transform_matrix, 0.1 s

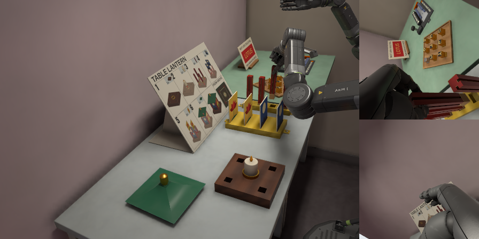R 443 -252 492, 16 99 3, 99 -17 3, 96, tips 15 -12 123, 21 106 124, 4 106 125, -13 107 122, -28 104 102. L 489 -152 208, 46 4 -89, -9 100 0, 7, tips 15 -32 123, 15 -63 125, 7 -45 63, -10 -42 57, -22 -42 52. Base. Camera 199 1169 725, 46 -74 -49, -87 -48 -9
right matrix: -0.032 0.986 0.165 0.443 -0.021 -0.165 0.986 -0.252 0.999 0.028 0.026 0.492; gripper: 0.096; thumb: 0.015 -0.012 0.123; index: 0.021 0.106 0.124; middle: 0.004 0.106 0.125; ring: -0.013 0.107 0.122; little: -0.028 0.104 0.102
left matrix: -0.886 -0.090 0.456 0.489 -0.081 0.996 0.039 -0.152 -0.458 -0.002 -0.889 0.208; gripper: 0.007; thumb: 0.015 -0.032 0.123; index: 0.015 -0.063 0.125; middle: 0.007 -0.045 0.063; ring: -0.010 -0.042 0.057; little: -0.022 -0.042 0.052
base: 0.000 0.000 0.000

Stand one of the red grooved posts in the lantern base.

right matrix: -0.033 0.986 0.164 0.442 -0.021 -0.165 0.986 -0.253 0.999 0.029 0.026 0.492
left matrix: -0.862 -0.244 0.443 0.495 -0.218 0.970 0.111 -0.137 -0.457 -0.001 -0.889 0.244; gripper: 0.000; thumb: 0.021 -0.072 0.102; index: 0.024 -0.022 0.101; ring: -0.011 -0.043 0.056; little: -0.021 -0.042 0.052
